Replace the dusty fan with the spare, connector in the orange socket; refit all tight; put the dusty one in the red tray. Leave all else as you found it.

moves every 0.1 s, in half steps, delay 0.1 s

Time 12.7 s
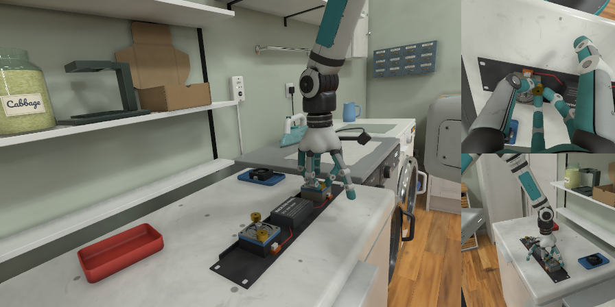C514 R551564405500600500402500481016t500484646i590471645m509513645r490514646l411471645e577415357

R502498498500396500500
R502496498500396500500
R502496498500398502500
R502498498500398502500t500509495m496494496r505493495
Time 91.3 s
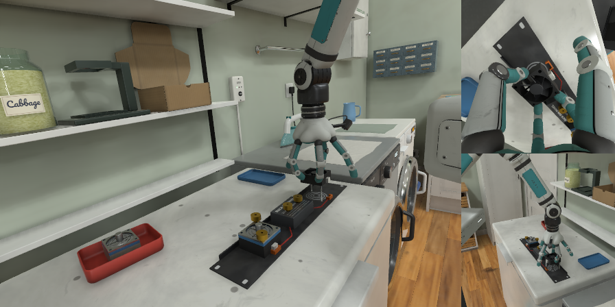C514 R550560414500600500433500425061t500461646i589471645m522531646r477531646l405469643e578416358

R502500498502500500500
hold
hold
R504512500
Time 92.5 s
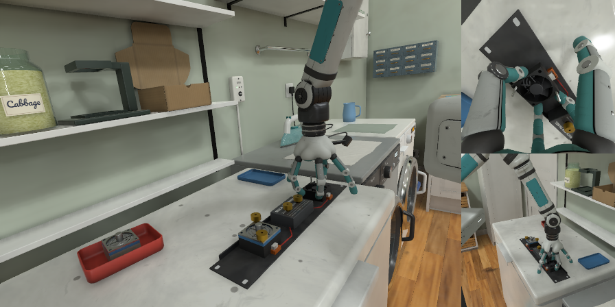C514 R550571414500600500433500425065t500459647i589471645m523533646r477533646l405469643e575422364

Rt500497500m503502500r498502500
Rt500493500i508497496m505505500r495506500l494498496
Ri515495491r496505500l490497493
Rt500497500i516495490l490497493
Ri514496490l490497492
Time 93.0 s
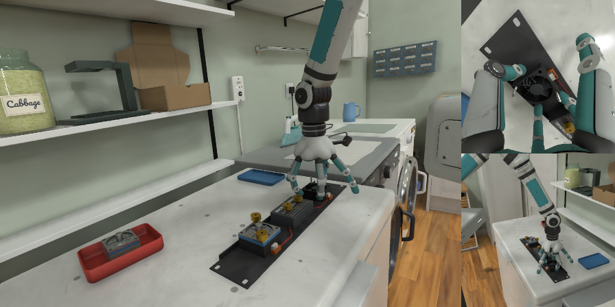C514 R550571414500600500433500425076t500453646i596469642m527537646r473537646l401468640e575422364

R502492498i510497493l491497492
R502480498i507498494l493498494
R502462498
R504442498i502499498l497499498
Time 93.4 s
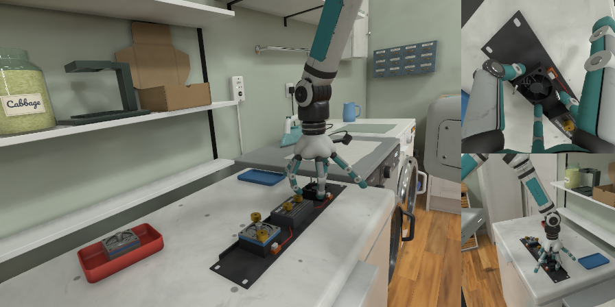C514 R550569414500600500433500425079t500453646i610464631m528538646r472538646l390464631e575421363

R496436496
R481446492
R458466482498502500500
R435486473498504500500
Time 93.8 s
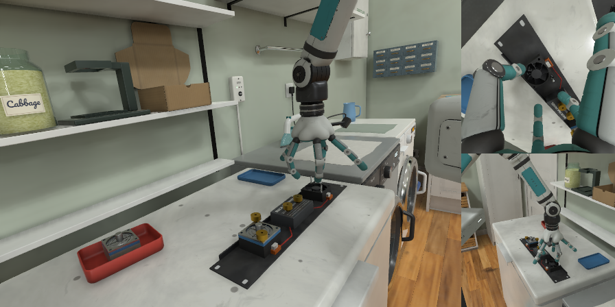C514 R548557413500600501433500425079t500453646i612463629m528538646r472538646l387463629e577414356

R416496466500504500500
R408498463
R408498461500504502500
R408498463500504502500
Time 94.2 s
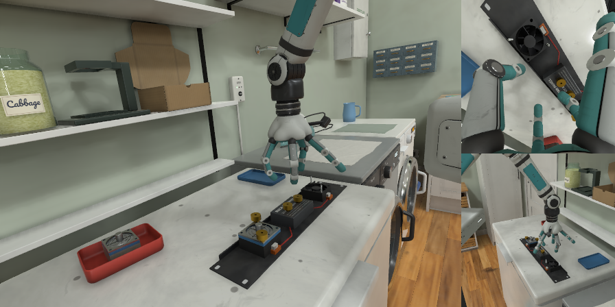C514 R530555406501600500431501427079t500453646i612463629m528538646r472538646l387463629e569415352

R408498463500504500500
R408498461
R406498462500504502500
R406498462
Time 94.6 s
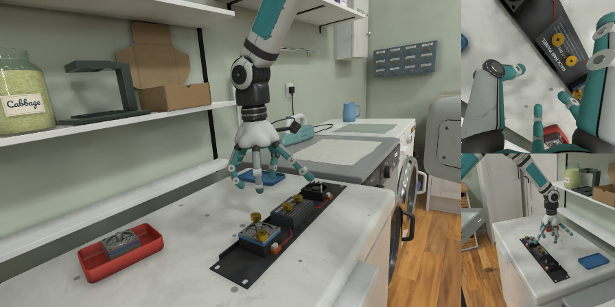C514 R509555398501600501429501429079t500453646i612463629m528538646r472538646l387463629e559418348

R408498463498504502500
R408498463498504502500
R408498461500504502500
R408498461500504502500
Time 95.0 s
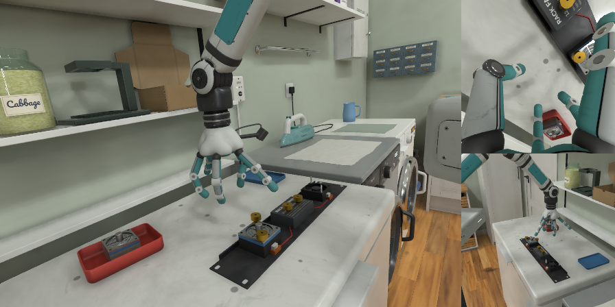C514 R487555389500600500427500432079t500453646i612463629m528538646r472538646l387463629e549424344

R406498463
R406498463500504500500
R408498461
R408496461500504502500
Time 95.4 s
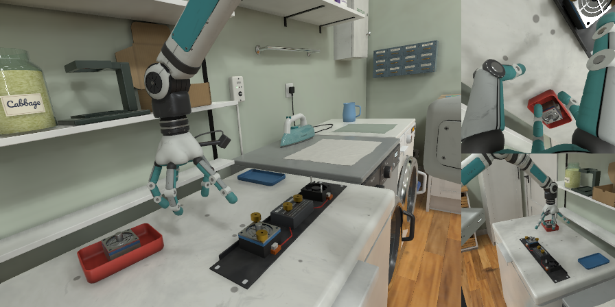C514 R466555381501600500425501434079t500453646i612463629m528538646r472538646l387463629e539434340

R408496463
R408498463500504502500
R414500465500504502500
R428502469
